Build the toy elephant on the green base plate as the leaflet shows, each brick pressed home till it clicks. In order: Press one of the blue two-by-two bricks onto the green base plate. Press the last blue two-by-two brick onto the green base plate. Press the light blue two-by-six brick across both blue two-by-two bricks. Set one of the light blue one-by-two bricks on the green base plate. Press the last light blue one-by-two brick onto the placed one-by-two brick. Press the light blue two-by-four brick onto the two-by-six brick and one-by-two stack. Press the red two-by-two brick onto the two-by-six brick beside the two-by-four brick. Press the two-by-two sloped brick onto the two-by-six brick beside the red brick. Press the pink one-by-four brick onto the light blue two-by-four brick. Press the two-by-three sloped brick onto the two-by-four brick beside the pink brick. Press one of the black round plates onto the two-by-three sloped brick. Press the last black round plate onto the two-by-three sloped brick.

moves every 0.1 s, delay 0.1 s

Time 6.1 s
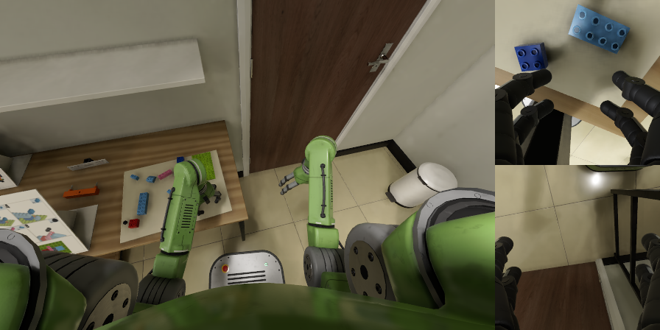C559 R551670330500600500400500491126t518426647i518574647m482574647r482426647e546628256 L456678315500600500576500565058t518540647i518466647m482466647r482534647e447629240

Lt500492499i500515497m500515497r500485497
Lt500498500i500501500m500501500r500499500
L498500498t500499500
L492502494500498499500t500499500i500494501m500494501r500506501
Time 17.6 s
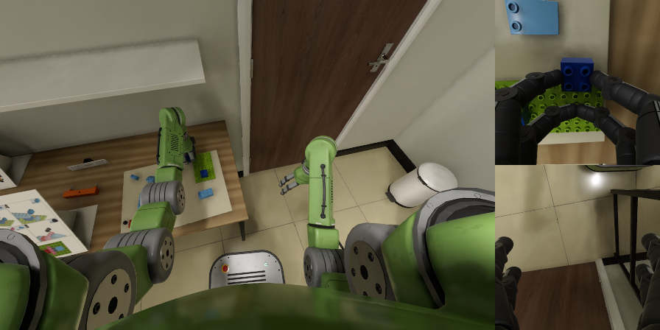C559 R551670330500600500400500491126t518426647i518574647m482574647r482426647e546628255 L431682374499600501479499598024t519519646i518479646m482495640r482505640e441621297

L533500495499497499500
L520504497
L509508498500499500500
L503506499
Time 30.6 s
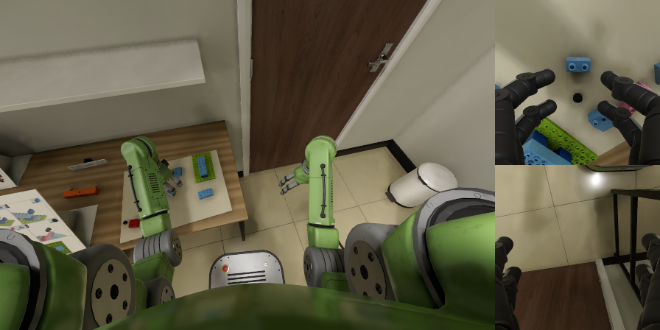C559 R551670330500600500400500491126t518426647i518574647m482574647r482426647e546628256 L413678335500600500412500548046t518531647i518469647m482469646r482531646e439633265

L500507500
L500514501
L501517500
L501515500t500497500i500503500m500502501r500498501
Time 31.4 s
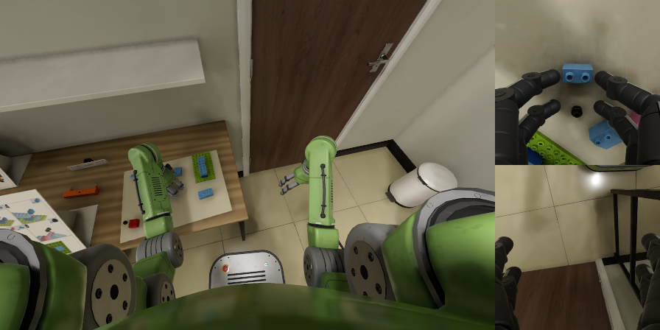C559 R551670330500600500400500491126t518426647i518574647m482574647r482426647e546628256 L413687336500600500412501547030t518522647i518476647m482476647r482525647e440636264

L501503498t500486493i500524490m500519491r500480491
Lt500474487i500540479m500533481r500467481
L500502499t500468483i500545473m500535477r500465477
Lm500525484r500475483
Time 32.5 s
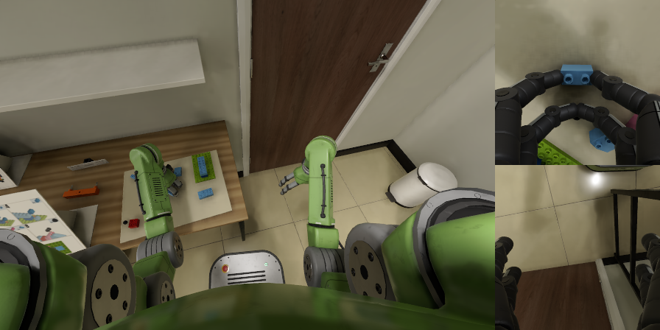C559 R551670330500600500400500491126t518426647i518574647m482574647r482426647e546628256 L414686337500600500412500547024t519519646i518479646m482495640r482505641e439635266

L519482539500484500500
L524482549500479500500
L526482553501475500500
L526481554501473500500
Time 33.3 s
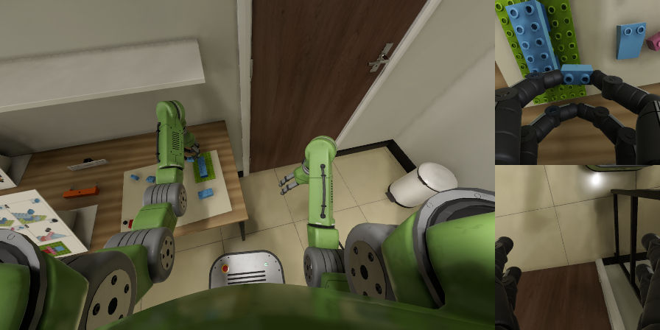C559 R551670330500600500400500491126t518426647i518574647m482574647r482426647e546628255 L432673375500600499401499489024t519519646i518479646m482495640r482505641e441620299

L509527517502490500500
L502530504502495500500
L500521500
L499511498
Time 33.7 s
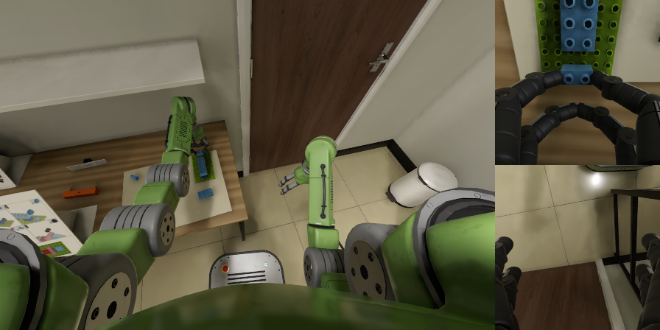C559 R551670330500600500400500491126t518426647i518574647m482574647r482426647e546628255 L437681385499600499404499472024t519519646i518479646m482495640r482505641e443614308

hold
Lt499468483i501546472
Li501546472
L500500499i502546472
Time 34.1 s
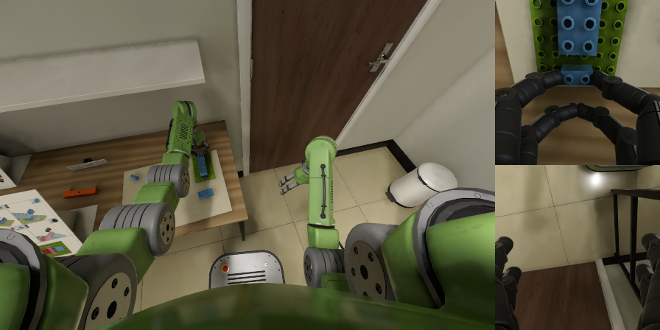C559 R551670330500600500400500491126t518426647i518574647m482574647r482426647e546628255 L437684385499600500404499472024t519519646i518479646m482495640r482505641e443615308

L500502499500502499500i502546472
L501503498500503499500i502546472
L500503498500502500500i502546472
L500503499i502546472
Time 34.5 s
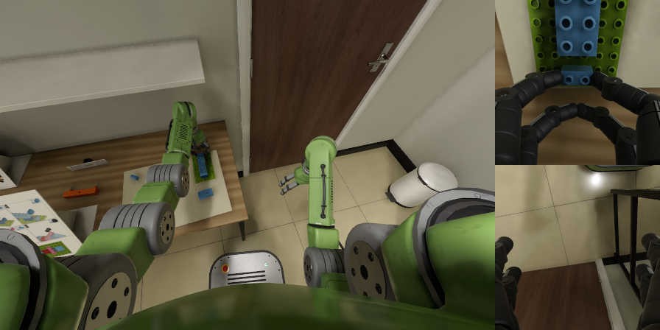C559 R551670330500600500400500491126t518426647i518574647m482574647r482426647e546628255 L437685385500600500403500474024t518519646i518479646m482495640r482505641e442615308

L500503499i502546472
L500504499i501546472
L500506498i501546472
L500507498i501546472
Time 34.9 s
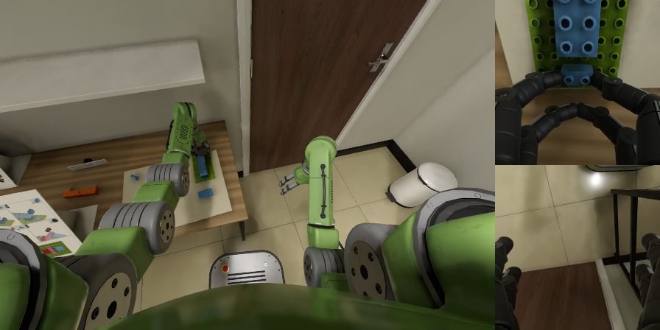C559 R551670330500600500400500491126t518426647i518574647m482574647r482426647e546628256 L437686385500600500403500474024t518519646i518479646m482495640r482505641e442614309

L500508498i501546472
L500509499i501546472
Li501546472
hold
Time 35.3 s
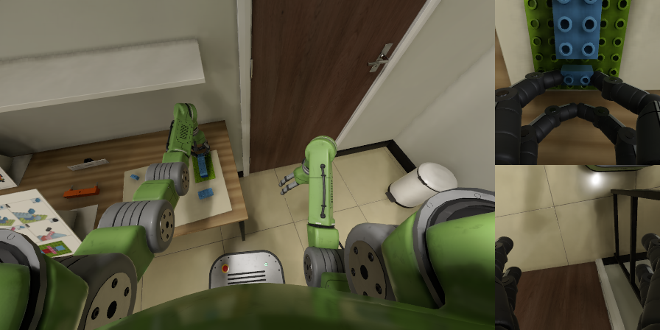C559 R551670330500600500400500491126t518426647i518574647m482574647r482426647e546628257 L437687386500600500403500474024t518519646i518479645m482495640r482505641e442613310

hold
L499507498t500482493i500526490m500514492r500486492
L500505498t499500500i500501500m500501500r500499500
Lt500501500i500499500m500499500r500501500
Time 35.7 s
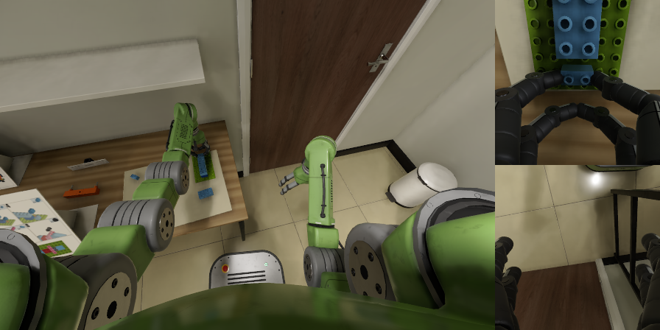C559 R551670331500600500400500491126t518426647i518574647m482574647r482426647e546628257 L437687386500600500403500475025t518519646i518479646m482495641r482505641e442613310

L500504499t500501500i500499500m500499500r500501500
L499500499t500501500i500499500m500499500r500501500
L500499498t500502500i500498501m500498500r500502500
L500498498t500509501i500491501m500485503r500515503
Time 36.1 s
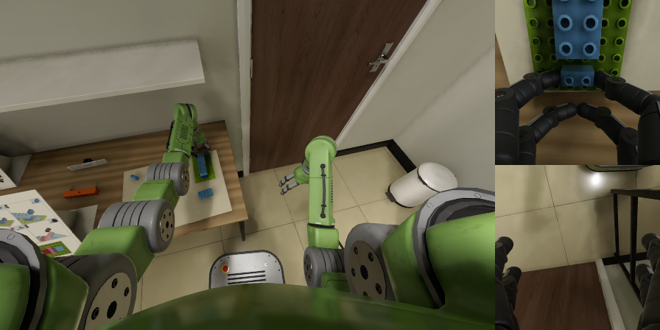C559 R551670330500600500400500491126t518426647i518574647m482574647r482426647e546628255 L437688385500600499403500475029t518522646i518477646m482493641r482507642e442614309

L500497498t500511501i500488501m500481504r500519504
L499491499t500507500i500492500m500482504r500518504
L497484498t500501500i500499500m500489502r500511502
L488480494500502500500m500494501r500506501
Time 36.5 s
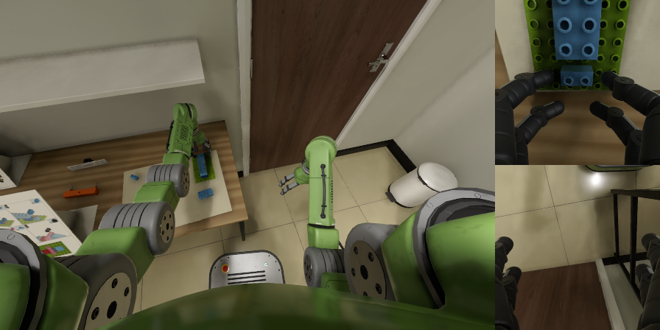C559 R551670330500600500400500491126t518426647i518574647m482574647r482426647e546628255 L437686385500600500403500475049t518532647i518467647m482476645r482524645e442615308

L475481488500505500500
L460486482500509500500
L449491477500513500500i500501500r500501500
L443496475499516500500
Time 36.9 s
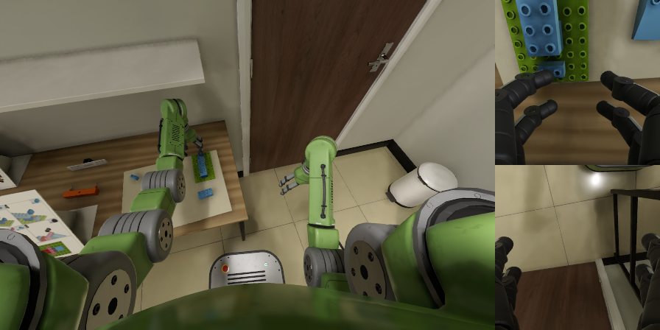C559 R551670330500600500400500491126t518426647i518574647m482574647r482426647e546628255 L426679381500600501402500482047t518531647i518468647m482470646r482530646e438618304

L441498475499518500500
L441500474500520500500
L441500474500520500500
L441500474500520501500
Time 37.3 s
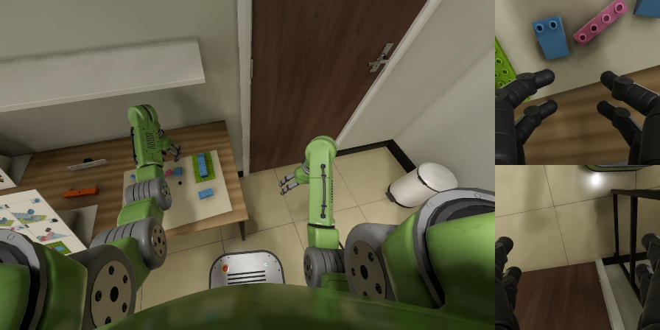C559 R551670330500600500400500491126t518426647i518574647m482574647r482426647e546628255 L399678369501600501401501511046t518531647i518469647m482470646r482531646e425620296

L442500475500519501500
L446500476500517501500m500499500
L452499478500513501500
L462499483499509501500
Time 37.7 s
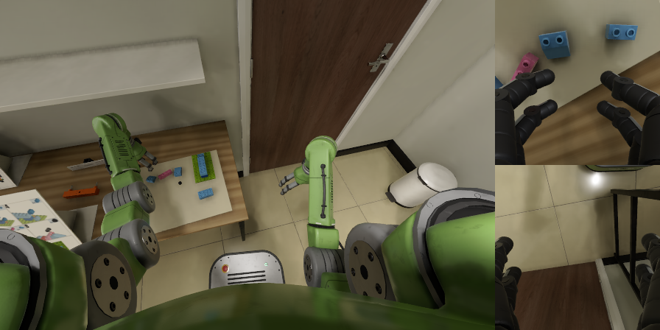C559 R551670330500600500400500491126t518426647i518574647m482574647r482426647e546628255 L378678360501600501406501534046t518531647i518469647m482470646r482531646e417619293

L474499488499506501500
L487499494500503501500
L497499497
hold
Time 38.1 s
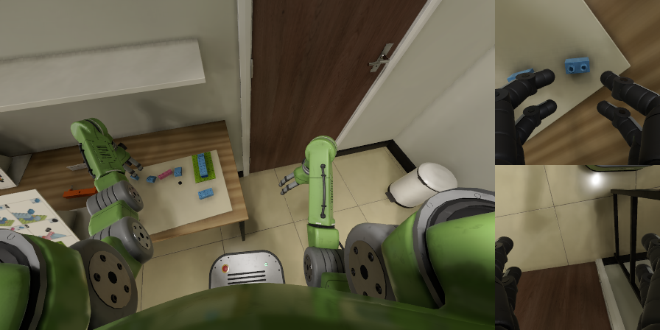C559 R551670330500600500400500491126t518426647i518574647m482574647r482426647e546628255 L365678354500600500410500543046t518531647i518469647m482469646r482531646e411616292

hold
hold
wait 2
L502499499
hold
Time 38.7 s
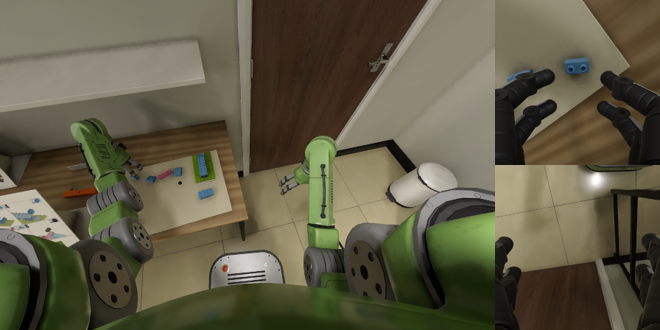C559 R551670330500600500400500491126t518426647i518574647m482574647r482426647e546628255 L365678354500600500410500543046t518531647i518469647m482469646r482531646e411616292

hold
hold
L501510501500494500500
L500520502500488500500t500497500i500503500m500502500r500498500
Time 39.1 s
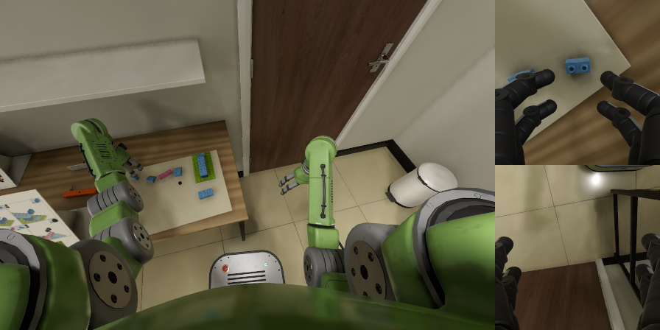C559 R551670330500600500400500491126t518426647i518574647m482574647r482426647e546628255 L365679354500600500409500542046t518531647i518469647m482469646r482531646e411617292

L500523501500491500500t500492500i500508500m500508500r500492500
L500518500t500488500i500512500m500511500r500488500
L501511499501499500500t500488500i500512500m500511500r500488500
Lt500495500i500510500m500510500r500490500
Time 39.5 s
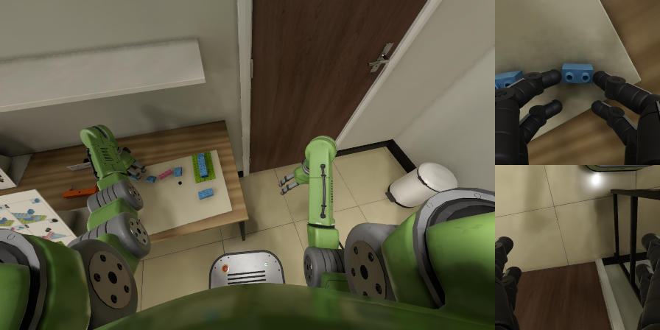C559 R551670330500600500400500491126t518426647i518574647m482574647r482426647e546628255 L365688355500600499406500533029t518521647i518477647m482477646r482522647e411617293

L501501499t500489495i500518493m500514495r500486494
L501502499t500477488i500534482m500528485r500472484
L501502499t500467481i500545471m500535476r500465475
Li500544473m500526483r500475483
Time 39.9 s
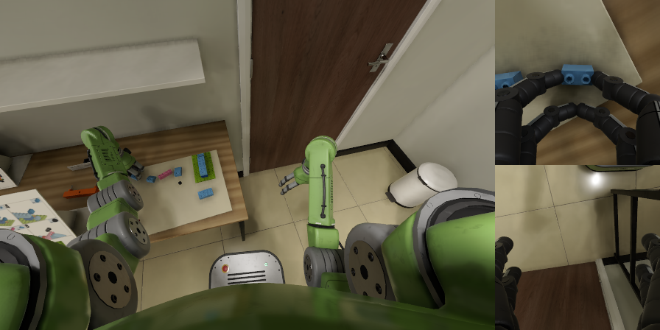C559 R551670330500600500400500491126t518426647i518574647m482574647r482426647e546628256 L365688355500600500405500532025t518520646i518479646m482494640r482505640e410617293

Lt500466482i500546472m500527483r500474484
hold
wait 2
L506493501
L514487504500498500500
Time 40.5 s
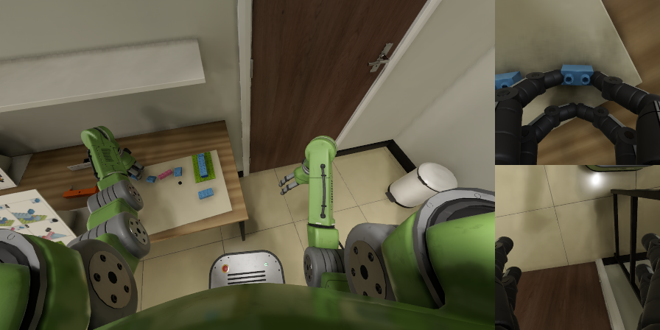C559 R551670330500600500400500491126t518426647i518574647m482574647r482426647e546628256 L365688355500600500405500532024t518519646i518479646m482495641r482504640e411617293

L528486511500495500500
L542489516500492500500
L553490520500488500500
L557491521500486500500
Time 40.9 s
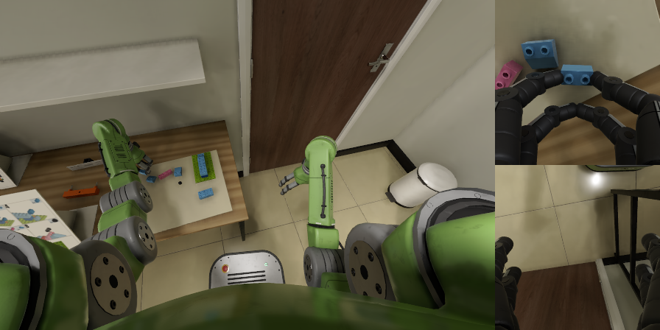C559 R551670330500600500400500491126t518426647i518574647m482574647r482426647e546628255 L379683361500600500403500524024t518519646i518479646m482495641r482504640e417619294

L558492522500484500500
L558493523500484499500
L557492523500484499500
L557492522500483499500
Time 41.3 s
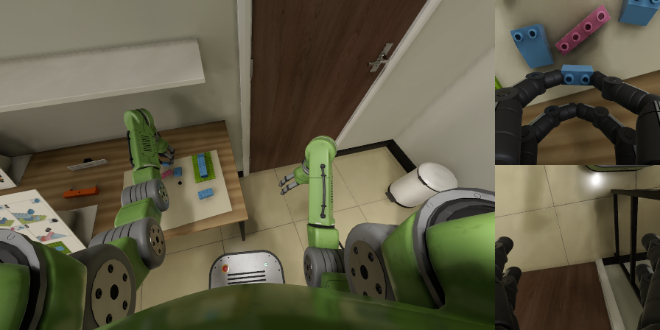C559 R551670330500600500400500491126t518426647i518574647m482574647r482426647e546628255 L406680372500600500400500498024t518519646i518479646m482495641r482504640e430620299

L557493522500484500500
L556493522500486500500
L550495519501489499500
L541497515501491499500
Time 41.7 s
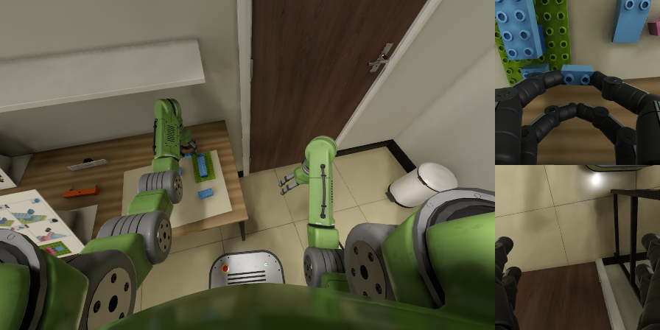C559 R551670330500600500400500491126t518426647i518574647m482574647r482426647e546628255 L429677382500600500403500477024t518519646i518479646m482495641r482504640e439616305

L527502509
L514505504500498500500
L504505501
hold
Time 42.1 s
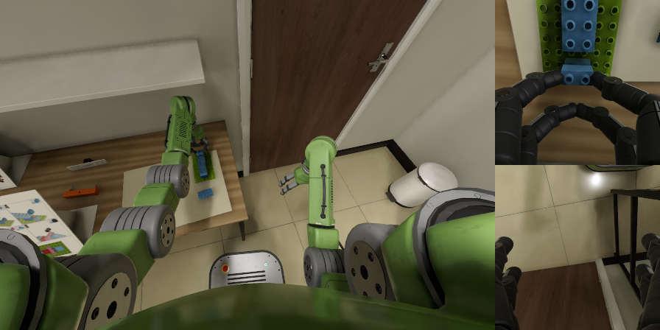C559 R551670330500600500400500491126t518426647i518574647m482574647r482426647e546628255 L437679385499600499404499472024t518519646i518479646m482495641r482504640e443614308

L500499499501500499500
hold
hold
hold
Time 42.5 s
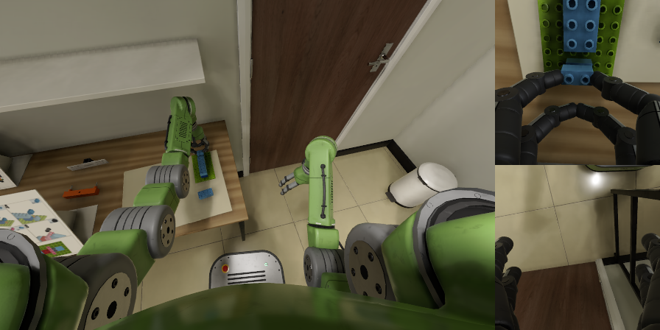C559 R551670330500600500400500491126t518426647i518574647m482574647r482426647e546628255 L437679385500600500404500472024t518519646i518479646m482495641r482504640e443615307

hold
L499500499
L498500498
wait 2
L500499499
hold
L500500499
L499502499500499500500
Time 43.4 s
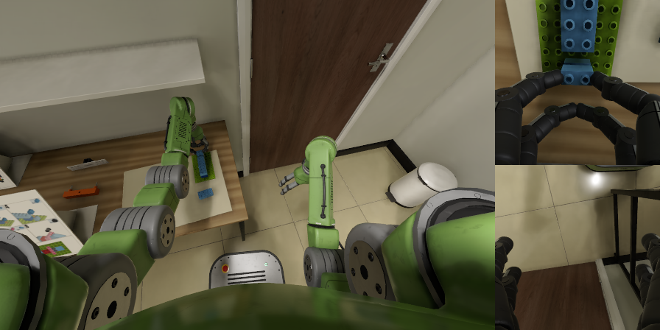C559 R551670330500600500400500491126t518426647i518574647m482574647r482426647e546628255 L437680385500600500404500472024t518519646i518479646m482495641r482504640e442615307

L499503500
L500503500500499500500
L500503499
L500503498
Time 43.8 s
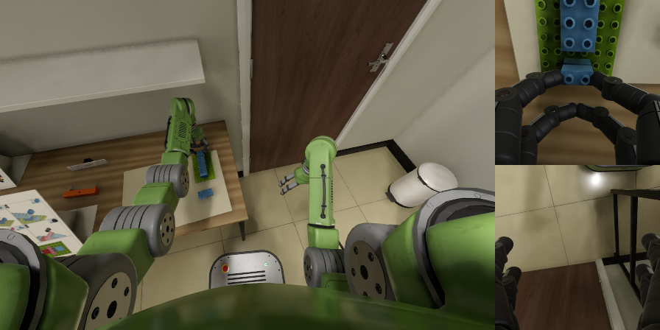C559 R551670330500600500400500491126t518426647i518574647m482574647r482426647e546628255 L437681385500600500404500471024t518519646i518479646m482495641r482504640e442614308

L500504498t501467483i499546471r500474482
L500506498
L500508498
L500508499
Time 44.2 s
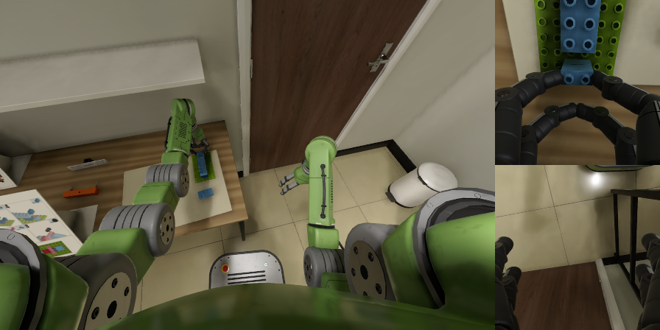C559 R551670330500600500400500491126t518426647i518574647m482574647r482426647e546628256 L436682385500600500404500471024t519519646i518479646m482495641r482504640e442614308

L500508498
L500508498
hold
hold
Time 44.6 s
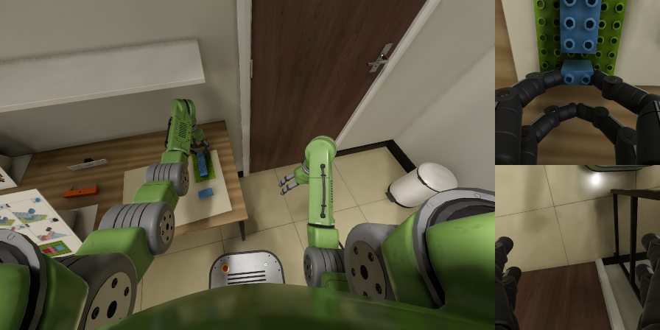C559 R551670330500600500400500491126t518426647i518574647m482574647r482426647e546628256 L436682386500600500404500471024t519519646i518479646m482495641r482504640e442614310

hold
L500506498t500482493i500526489m500515492r500486492
L500505498t500501500i500501500m500501500r500499500
L500504498i500499500m500499500r500501500
L500503498t500501500i500499500m500499500r500501500
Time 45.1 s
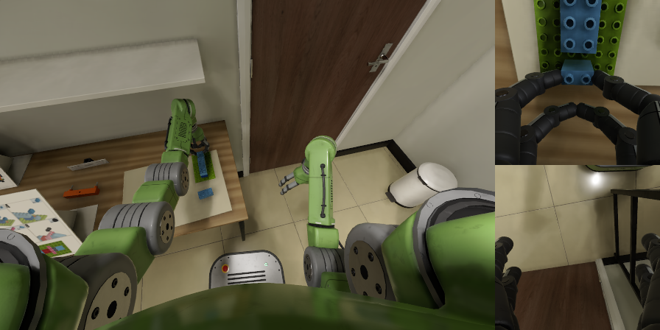C559 R551670330500600500400500491126t518426647i518574647m482574647r482426647e546628256 L436682386500600500404500471028t519521646i518478646m482493642r482506641e442614309

Lt500501500i500499500m500499500r500501500
L500497498t500502500i500499500m500498500r500502500
L500496498t500509500i500492500m500485502r500515503
L500495499t500510500i500491500m500481503r500520504
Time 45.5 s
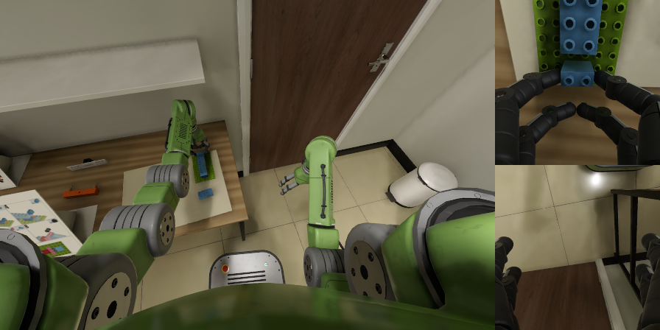C559 R551670330500600500400500491126t518426647i518574647m482574647r482426647e546628255 L437683385500600500404500471035t519526646i518474646m482488642r482511642e442615308

L500491499t499506500i500494500m500483503r500518504
L500486497500501500500t499501500i500499500m500490502r500511502
L503484487500506500500m500494501r500506501
L506485474500513500500m500497501
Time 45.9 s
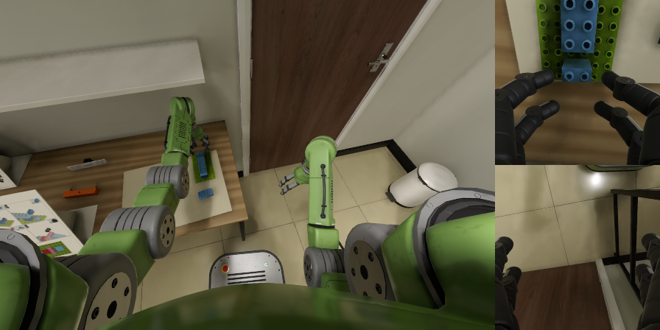C559 R551670330500600500400500491126t518426647i518574647m482574647r482426647e546628255 L437679384500600500404500472047t518531646i518469646m482472645r482528646e442615307

L510490459500526500500m500498501r500502501
L513494450500538500500
L514497446499546501500
L513498447499549501500
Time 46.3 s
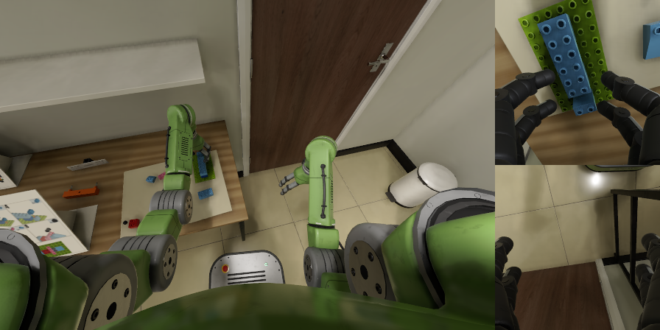C559 R551670330500600500400500491126t518426647i518574647m482574647r482426647e546628255 L441675367500600501401500514046t518531646i518469646m482469646r482531647e445625293

L513500448499549500500
L513502448498549500500
L512504448498545500500
L512505451499539500500
